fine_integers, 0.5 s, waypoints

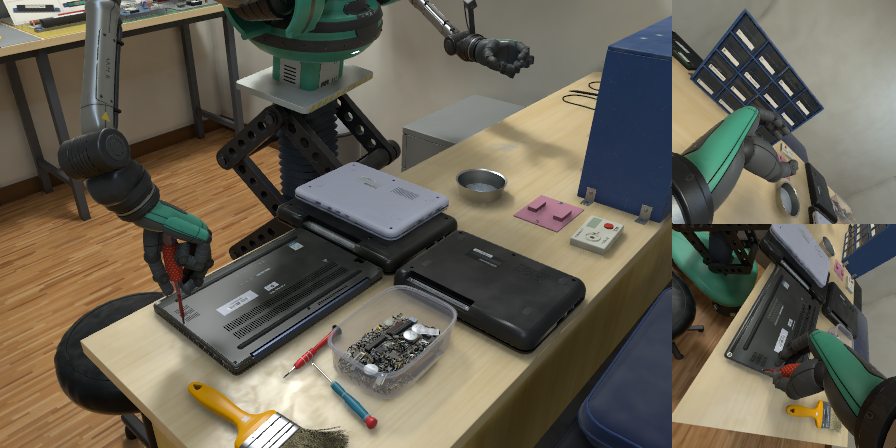R 207 -647 89, 5 -22 -97, 34 92 -19, 10, tips 15 32 124, 24 58 126, 6 56 125, -10 43 56, -22 42 51. L 363 212 207, 37 -93 -2, -93 -36 -3, 42, tips 15 -18 124, 23 -75 126, 6 -75 125, -10 -40 66, -21 -39 60. Base. Camera 764 -1092 584, -47 72 -51, 84 54 -2
20723,-64735,8891,5117,29974,-3205,974,1545,3240,12418,2432,5811,12566,646,5616,12469,-984,4349,5584,-2158,4229,5051,36284,21186,20669,14864,-10488,14894,4179,1451,-1808,12450,2323,-7485,12555,588,-7489,12541,-1017,-4043,6612,-2140,-3876,5964,0,0,0

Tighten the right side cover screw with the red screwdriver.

20653,-64755,8560,10354,28988,-3328,57,1714,4890,11897,2256,5044,12325,603,5197,12274,-994,4358,5571,-2118,4236,5049,36320,21126,20671,14873,-10494,14887,4202,1455,-1816,12451,2321,-7490,12553,586,-7495,12537,-1022,-4052,6563,-2108,-3878,5962,1,6,2
